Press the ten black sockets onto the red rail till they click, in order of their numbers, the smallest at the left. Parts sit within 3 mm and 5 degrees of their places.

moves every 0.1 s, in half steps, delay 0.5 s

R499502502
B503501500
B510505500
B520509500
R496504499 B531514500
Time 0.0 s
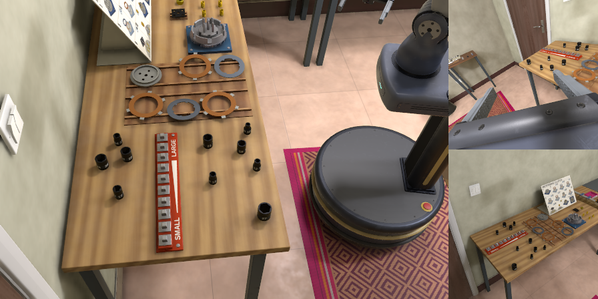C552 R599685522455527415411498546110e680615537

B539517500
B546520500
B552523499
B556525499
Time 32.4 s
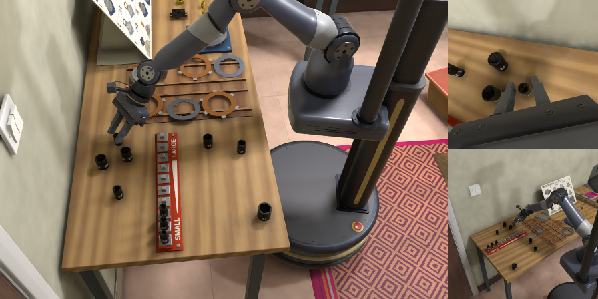C552 R421754462448575460439500579023e518652501

hold
R504478501
R508454496500498500500
R527440474500492500500
R542444450500488500500
R556456429500486500500
R565472418500482500500
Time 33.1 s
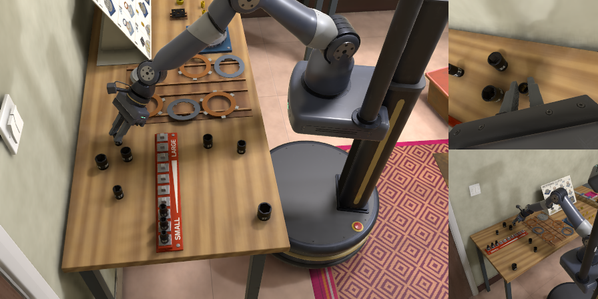C552 R421752461448575460439500579019e519651501

R568484415498480499500
R566492414498480499500
R567496412499482502500
R569498413499482502500
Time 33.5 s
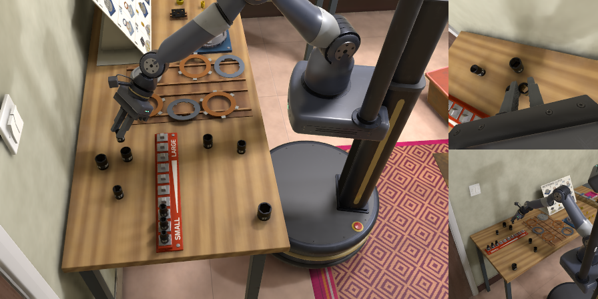C552 R429740451451575456433500574019e526643499

R569500413500480500500
R569504413498480499500
R560510424498484499500
R550518440500486500500
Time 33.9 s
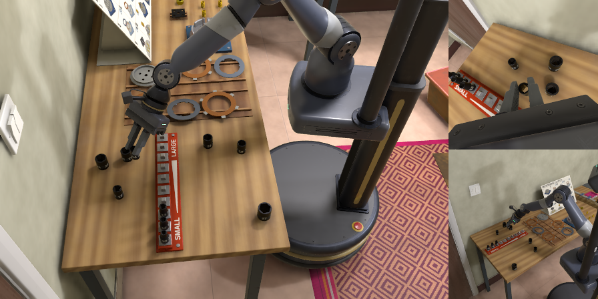C552 R443738431458575449423500564019e532640491

R531526463500490500500
R517528483
R505518498
hold
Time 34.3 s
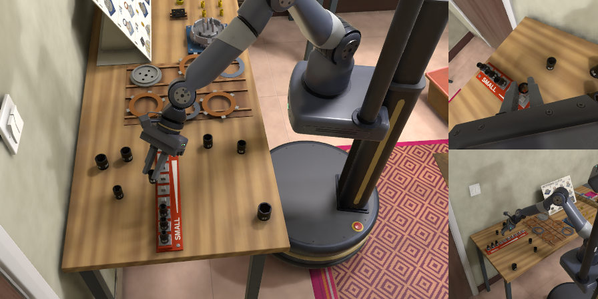C552 R457739412465575444415500553019e537641484

hold
hold
hold
hold
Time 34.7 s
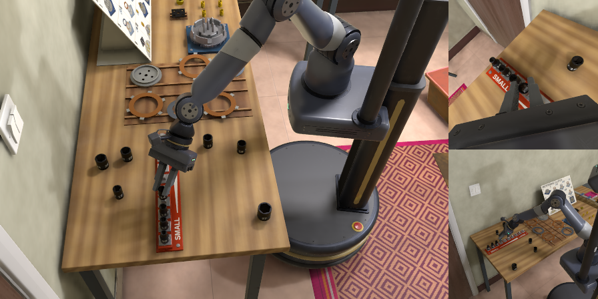C552 R461744407468575442413500549019e536643480

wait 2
R502502501
R502508501
R504518501500502500500
R504524501
R506528502501500498500
R507532505503498497500
R509538504504498495500
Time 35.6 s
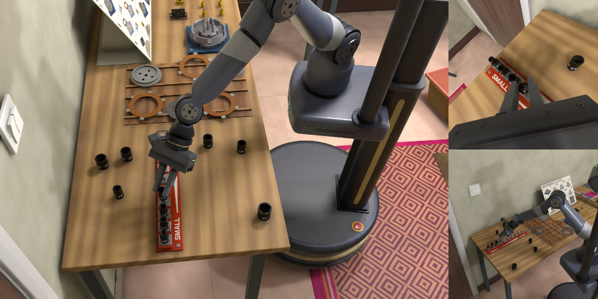C552 R461744407468575442413500549019e536644480

R509548504507500494500
R511540504
R511540504
hold
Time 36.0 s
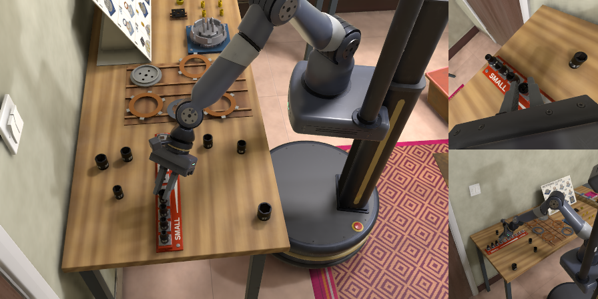C552 R461748407467575442413500549019e534646478

hold
R507518505503500499500
R503500503500500500500
R503496503499500502500
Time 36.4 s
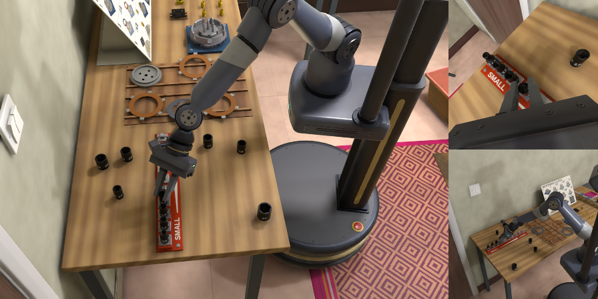C552 R461749407468575443413501550019e534647478

R503494503
hold
hold
R503500503
hold
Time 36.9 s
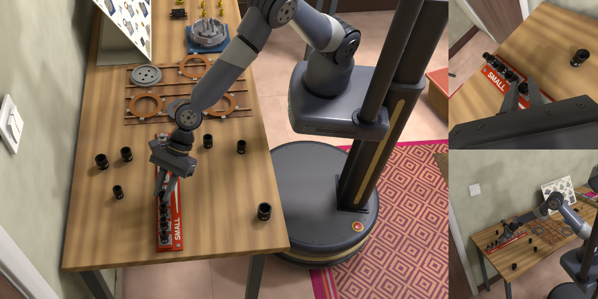C552 R461749407468575443413501550019e534646478

hold
hold
hold
hold
hold
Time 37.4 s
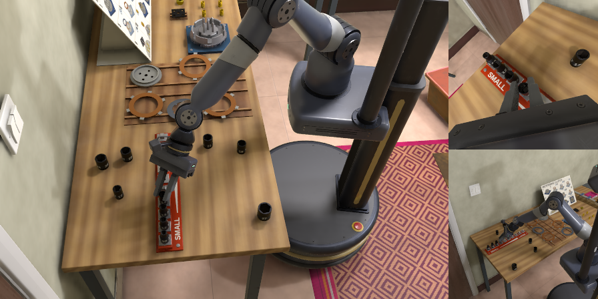C552 R461749407467575442413500550019e534646478

hold
R503500503500500500510
R503500503500500500506
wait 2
R502496501
R499474502
R490456505500496500523
R459462512499486502500
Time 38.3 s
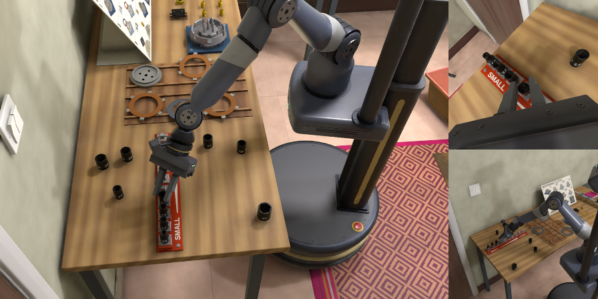C552 R461749407468575442413501550025e534646479

R427482519500478500500
R408496523500472500500
R410502524499472502500
R416510524499476502500
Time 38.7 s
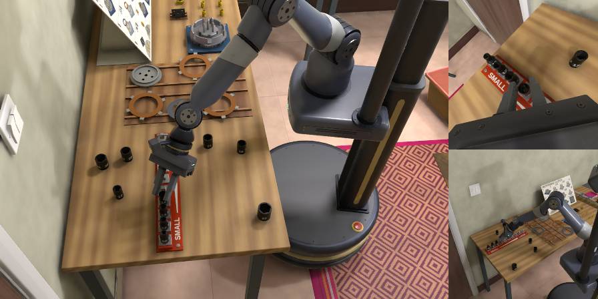C552 R460745407468575442413500549025e535644480

R435516520500480500500
R458524514500486500500
R482524508499494502500
R497514503
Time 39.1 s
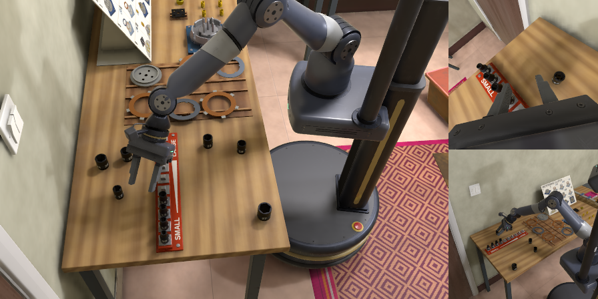C552 R444742411478575438406500533048e522656484

hold
hold
R504504501
R505520504500498500500
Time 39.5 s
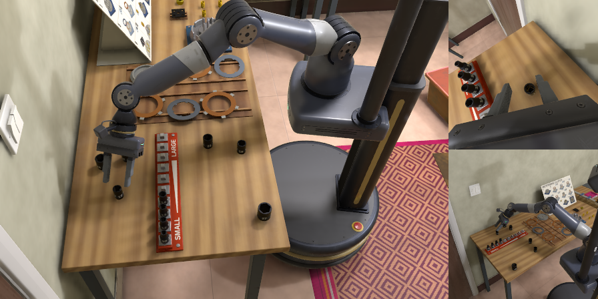C552 R431746414487575435402500520048e513669485

R505534504500496500500
R505534504
R506528502500498500460
R504516501500500500460
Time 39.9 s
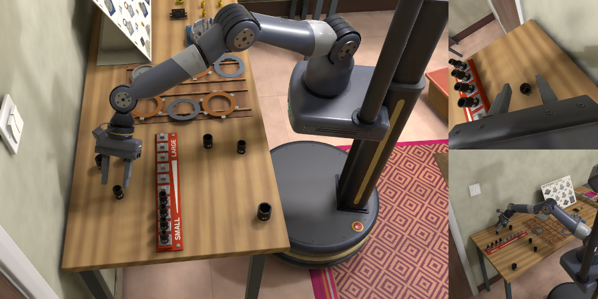C552 R430747415486575435402500520048e513670485

R503508503500500500460
R505502504500500500465
hold
hold
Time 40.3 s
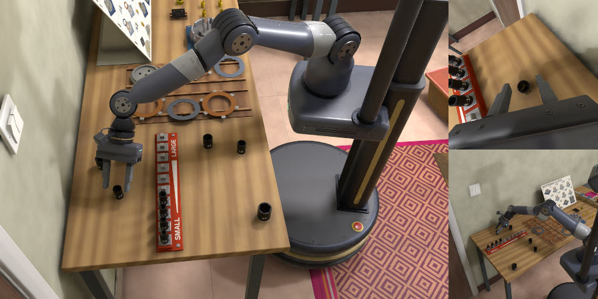C552 R431754415488575435402500518048e512674485

hold
hold
hold
R506500502
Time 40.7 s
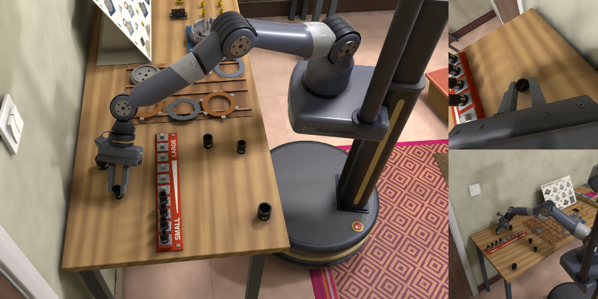C552 R430755415488575435402500518023e511675485

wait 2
R506500502
hold
R506496502
R507480503
R514460503497504501500
R533450504497514501500
R552454504500522500500
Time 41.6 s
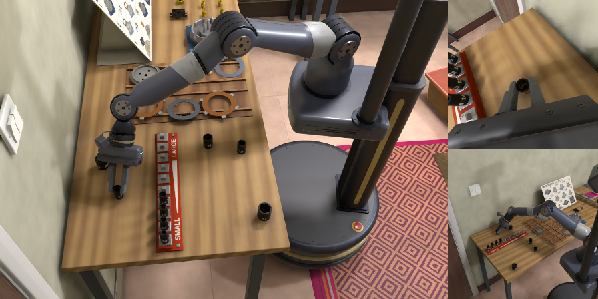C552 R431755415488575435402500518022e511674485

R566466506500528500500
R574480508500534500500
R576490507500534500500
R572494508500532500500
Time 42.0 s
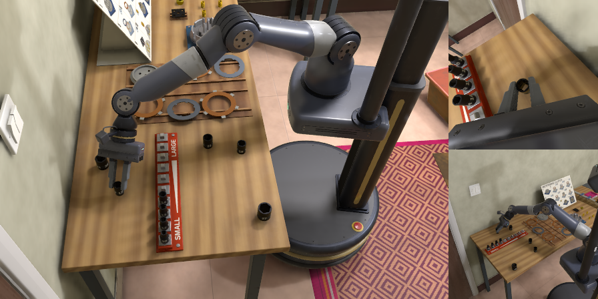C552 R434748415485574435403500523022e515665486

R566500507500528500500
R557504508500524500500
R538510506501516498500
R524516505501510498500
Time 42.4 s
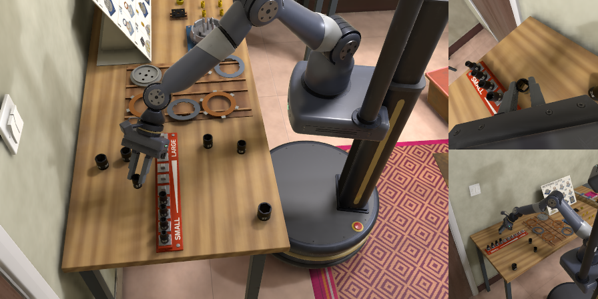C552 R448743416469574441411500546022e529647485

R512512502
hold
hold
hold
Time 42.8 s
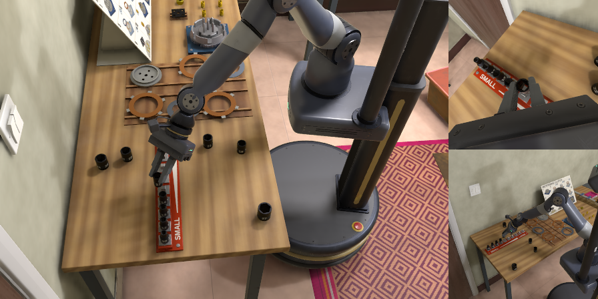C552 R460743417459575448421500561022e538640484

hold
hold
R502500501
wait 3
R502506501499502502500
R502512501
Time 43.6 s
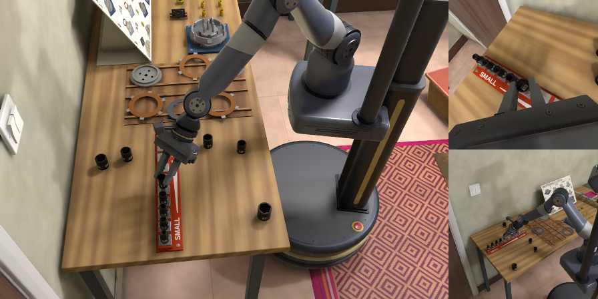C552 R461745417459575449422500563022e538640483

R502520501
R503524503501500498500
R505526504
R507534503501500496500
R509544504505500493500
R511550504507498492500
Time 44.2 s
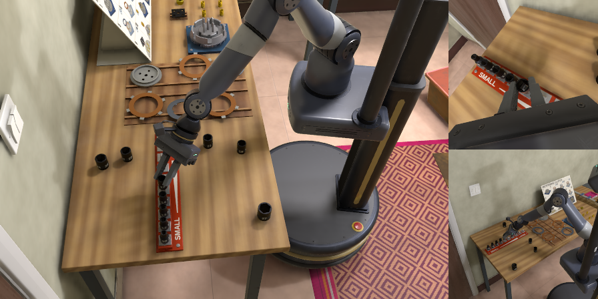C552 R461747417458575449423500563022e537641482

R511550504
R502502501501500498500
hold
hold
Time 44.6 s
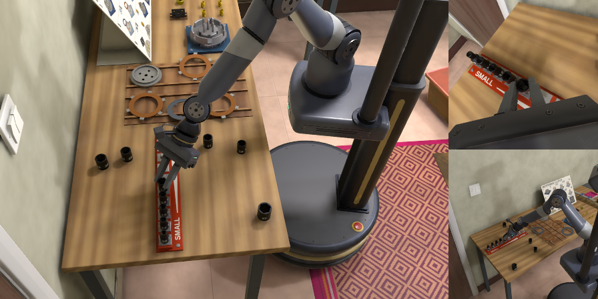C552 R461749417458575449423500564023e536643481

R502502501
hold
hold
R502498501499500502500
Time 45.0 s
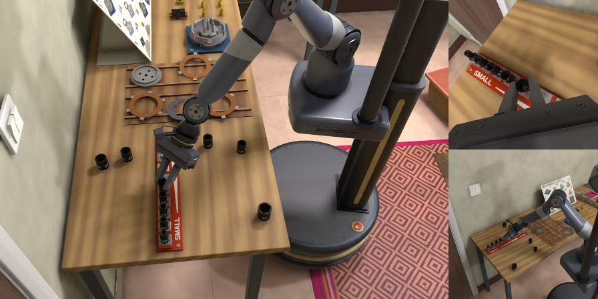C552 R461751417458575449423500564022e536643481

R502496501
hold
hold
R503500503500500500500
hold
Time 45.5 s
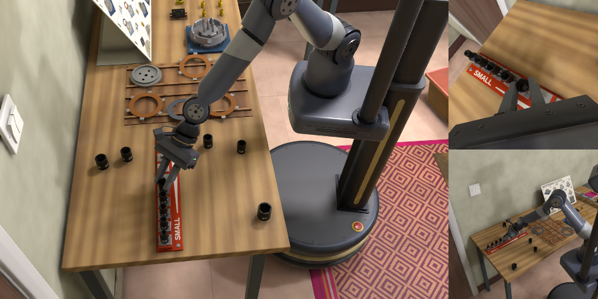C552 R461751417458575449423500564022e536643481

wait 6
R503500503500500500510
R503500503500500500506
hold
R504502501
R504496501
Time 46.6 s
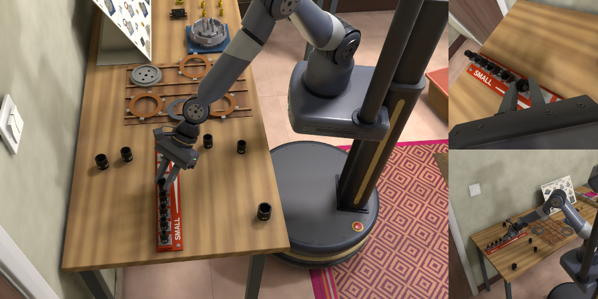C552 R461751417459576449423500564022e536643481

R502474501499500502500
R511456506499500502522
R540460525500496500500
R567476544500492500500
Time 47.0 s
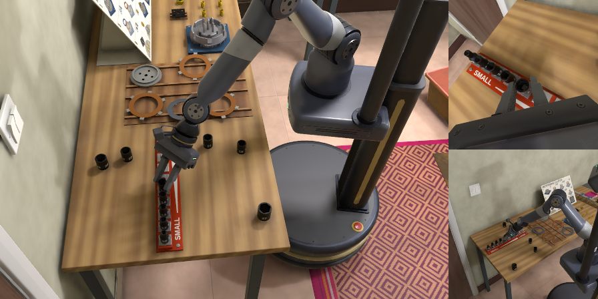C552 R460750417459576449423500564028e536643481

R578488555502490501500
R581498558503490499500
R586504560503490499500
R590506561503490499500
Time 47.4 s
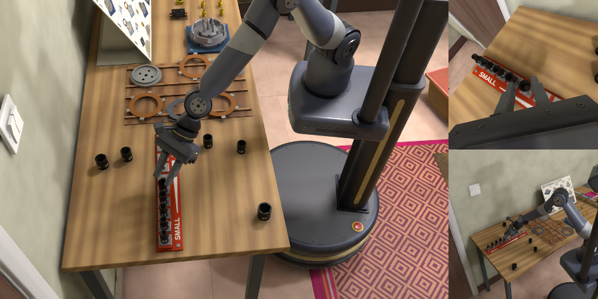C552 R464743419459575449422500563041e540637485

R593506565503490499500
R593506565501490498500
R597506566501488498500
R592510562503488499500
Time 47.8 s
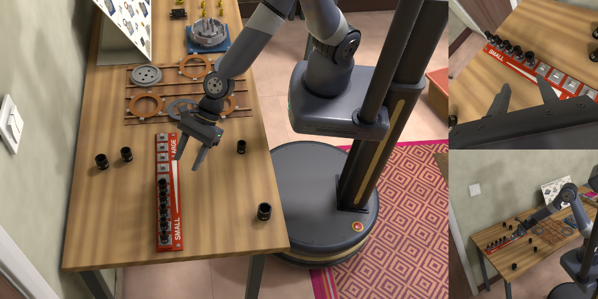C552 R481741431463576447418500557050e550628492

R580518554503490499500
R566522542
R540524525500496500500
R517522511
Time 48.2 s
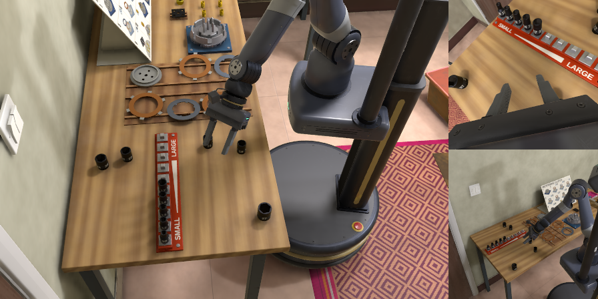C552 R501741445468577445414500550050e559622501

R507516503
hold
hold
R504502501502500501500
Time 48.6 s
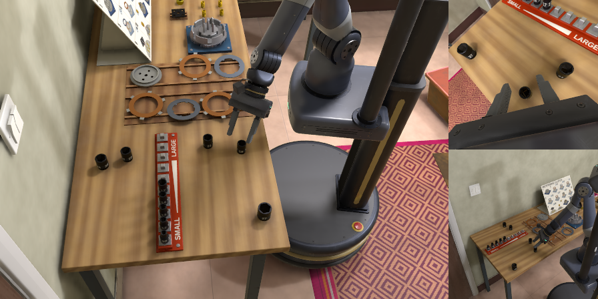C552 R515745454471578444411500546050e563620504

hold
R504502500500500500500
hold
hold
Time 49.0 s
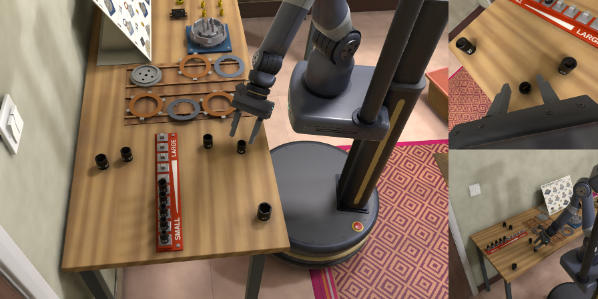C552 R515746455471578444411500546050e561620503

hold
hold
R504506501
hold
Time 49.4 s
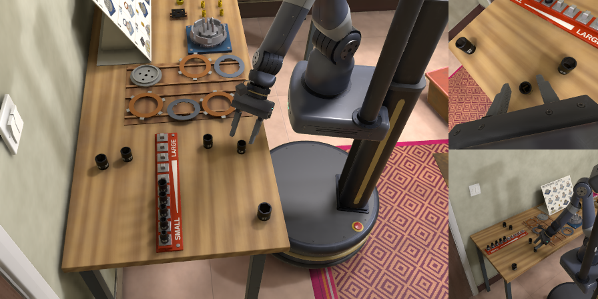C552 R515746455471578445411500545050e562620503

hold
R504506500
R504522500
R504536500
R502536501
R504528501500502500460
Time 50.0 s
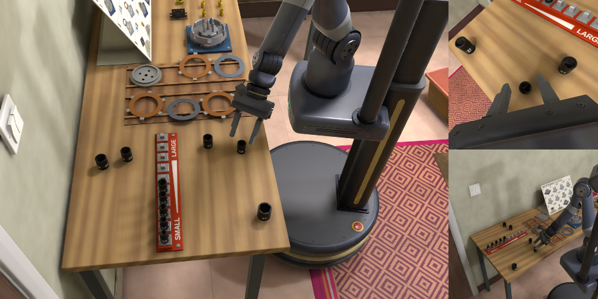C552 R515746455471578445411499545050e561620503

R504518500500502500460
R504510500500500500460
R504504501498500499460
R504502501
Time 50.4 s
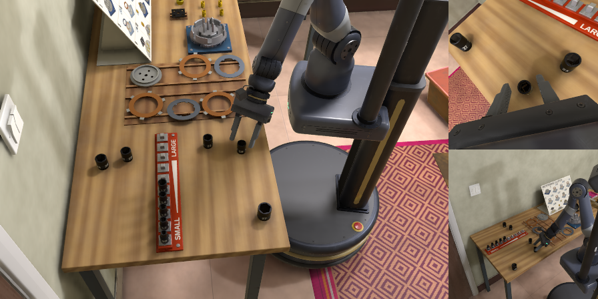C552 R515752455471578445411500546050e555624499

hold
hold
hold
hold
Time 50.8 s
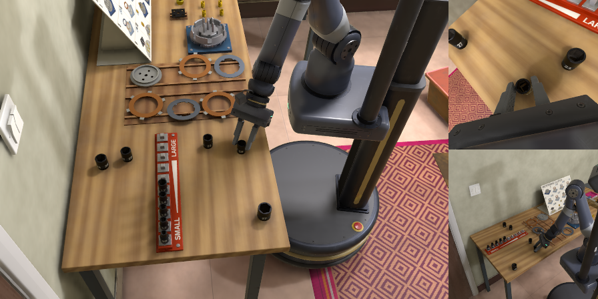C552 R515754455471578445411500546027e552625498

R503486499
R499470497
R486464493501498503500
R468466484501494503500
R448470472500492500500
R436478465500492500500
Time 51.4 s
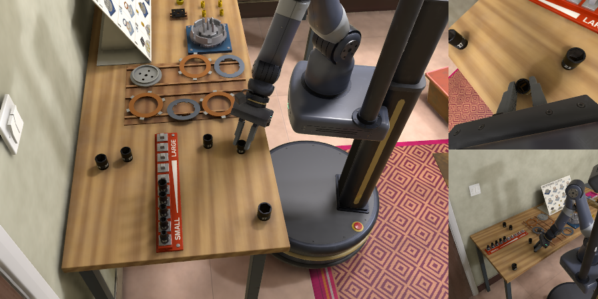C552 R515753454471578444411501546026e554624499

R420486457500492500500
R411490454499490502500
R407496452499488502500
R409498453498488499500
